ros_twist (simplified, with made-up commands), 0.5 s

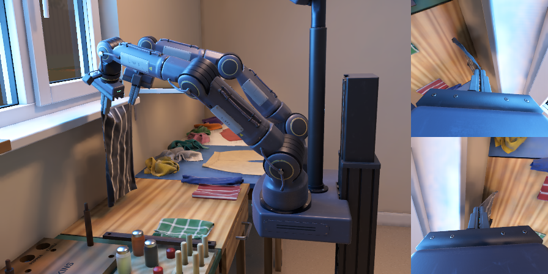R 663 -83 1142, 37 0 -93, -91 -20 -36, 2. L 662 131 1144, 35 -31 -88, 82 -36 45, 2. Base. Camera -9 1355 1353, 25 -94 -23, -97 -25 -4

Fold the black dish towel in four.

right_twist: {linear: {x: 0.000, y: 0.000, z: 0.000}, angular: {x: 0.00, y: 0.00, z: 0.00}}
right_gripper: {position: 0.005}
left_twist: {linear: {x: 0.000, y: 0.000, z: 0.000}, angular: {x: 0.00, y: 0.00, z: 0.00}}
left_gripper: {position: 0.005}
cmd_vel: {linear: {x: 0.000, y: 0.000}, angular: {z: 0.000}}
